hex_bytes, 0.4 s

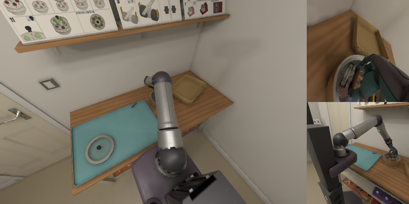R 53 758 753, 0 100 0, 90 0 44, 45, tips 16 5 124, 15 86 125, 6 44 66, -10 42 59, -21 41 53. Base. Camera 1705, 0 77 64, 100 0 0

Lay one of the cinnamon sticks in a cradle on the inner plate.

8008008008008008008918077A37FF80485A800800800800800800800800800800800800800
